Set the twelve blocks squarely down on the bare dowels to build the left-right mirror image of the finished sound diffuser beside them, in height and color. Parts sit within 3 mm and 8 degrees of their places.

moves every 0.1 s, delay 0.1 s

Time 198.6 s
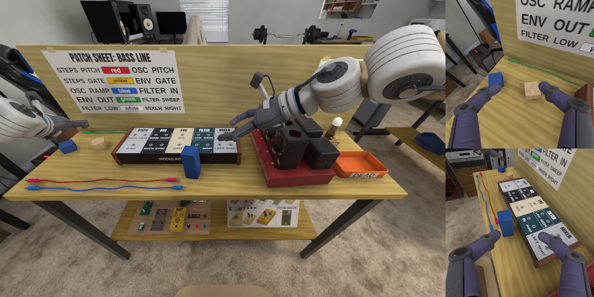C542 R502559336426559532539500592060t500461646i500538647e604510286 L371576359460557572588500548060t500539646i500462647e369523264 E500541

R456512500501487500500 L461522512502491501500
R462516499500489500500 L465520511502492501500
R469519499500491501500 L471519510502493501500e505515513
R483518499501495501500 L481516507501495500500e505515510
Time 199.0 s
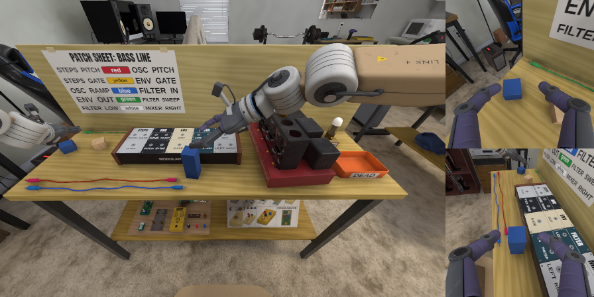C542 R483566335421559516521500598060t500461646i500538647e587515295 L353586365450555567580500560060t500539646i500462647e370529267 E500541

R493515498 L489512504
R499508498500499500500 L497505501501499500500
hold
R501500499
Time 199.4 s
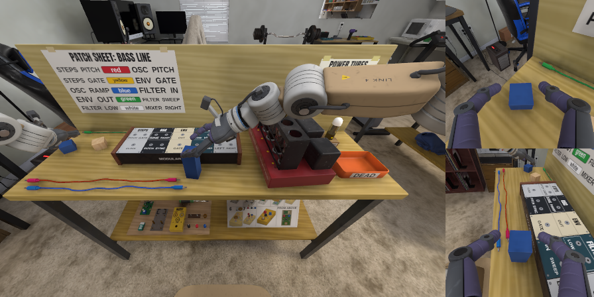C542 R478572335420558513515500599060t500461646i500538647e583519297 L347592367447555564577500564060t500539646i500462647e371533270 E500541

hold
hold
hold
R502498499 L502497499
R503498499 L503497499
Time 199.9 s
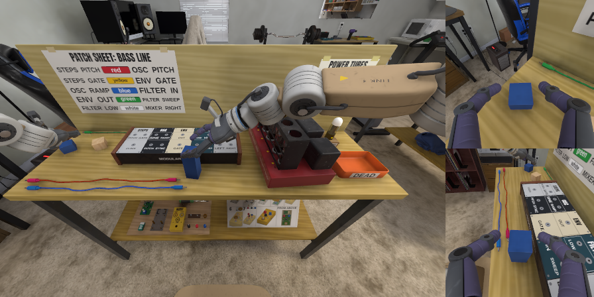C542 R478573335420559512515500599060t500461646i500538647e582520297 L347592367447555564577500564060t500539646i500462647e371533270 E500541

hold
hold
hold
R499507499
R499516499e494507503
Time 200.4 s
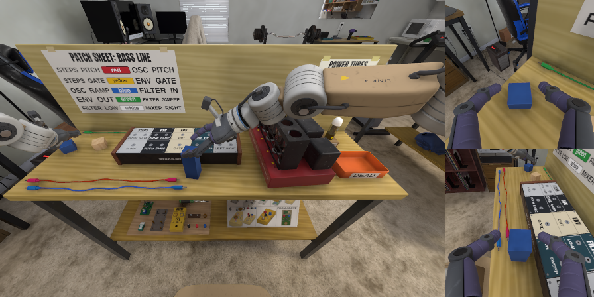C542 R478572335420559512515500599060t500461646i500538647e583519297 L348592367447555565577500564060t500539646i500462647e371533270 E500541

R500519499e494507503
R501516499501501501500e496505502
R501510499e497505502
hold
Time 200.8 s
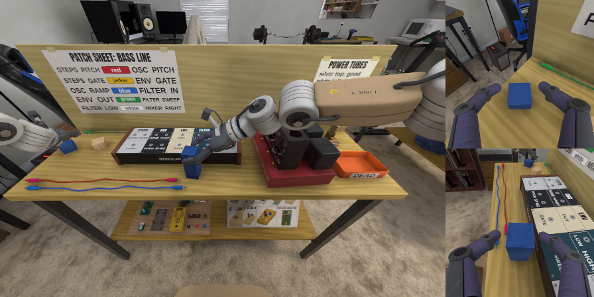C542 R477580335420558513516500599060t500461646i500538647e581522298 L348592367447555565577500564060t500539646i500462647e371533270 E500541

hold
hold
Rt500512500i500488500
hold
Rt500512500i500488500
